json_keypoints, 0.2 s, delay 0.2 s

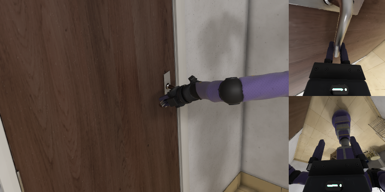R 344 59 1183, 0 0 -100, 0 -100 0, 68. L 355 576 1007, 59 63 -51, -28 -43 -86, 17. Camera -1052 761 1861, 86 -7 -50, -12 -99 -7
{"right": {"points": [344.0, 59.3, 1303.4, 343.7, 103.0, 1183.3, 343.7, 15.0, 1183.5]}, "left": {"points": [284.1, 500.3, 1068.1, 349.5, 567.7, 991.3, 359.8, 583.5, 1022.7]}}

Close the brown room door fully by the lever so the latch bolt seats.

{"right": {"points": [344.1, 59.5, 1303.4, 344.0, 103.3, 1183.4, 344.0, 15.3, 1183.5]}, "left": {"points": [284.5, 496.3, 1072.6, 349.3, 571.0, 1003.8, 355.9, 578.5, 1021.3]}}
